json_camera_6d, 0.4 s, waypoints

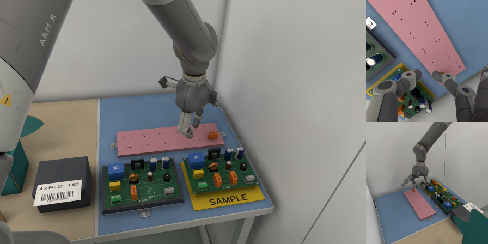R 29 14 847, 0 71 71, 46 -63 63, 22, tips 0 -24 176, 30 121 160, 0 21 178, -30 122 159. Base. Camera 633, 6 -78 -63
{"arm": {"position": [0.029, 0.014, 0.847], "rotation": [-0.887, -0.325, 0.327, 0.461, -0.630, 0.625], "gripper": 0.022, "thumb": [0.000, -0.024, 0.176], "index": [0.030, 0.121, 0.160], "middle": [0.000, 0.021, 0.178], "ring": [-0.030, 0.122, 0.159]}, "base": [0.000, 0.000, 0.000]}

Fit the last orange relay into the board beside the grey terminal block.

{"arm": {"position": [0.083, 0.007, 0.884], "rotation": [-0.992, 0.019, -0.122, -0.098, -0.729, 0.677], "gripper": 0.022, "thumb": [0.000, -0.024, 0.176], "index": [0.030, 0.124, 0.157], "middle": [0.000, 0.022, 0.178], "ring": [-0.030, 0.125, 0.156]}, "base": [0.000, 0.000, 0.000]}
